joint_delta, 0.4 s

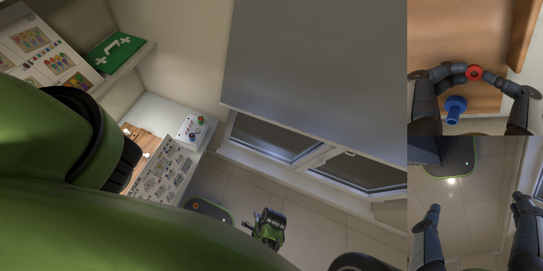R joints -1 -38 112 0 -108 1, 151 -218 70, 11 0 -99, 99 0 11, 126, tips 0 -75 146, 12 74 147, -12 74 147. L joints 94 21 44 -45 -62 -83, -22 699 8, 0 0 -100, -98 18 0, 22, tips 0 20 128, 12 -20 130, -12 -19 130. Torso joints 784. Base. Head 25 62. Camera 88 29 991, 43 20 -88, 42 -91 0

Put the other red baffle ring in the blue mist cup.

Ri500500500m500500500 L450489611532353415496t500498500i500502500m500502500 E500500
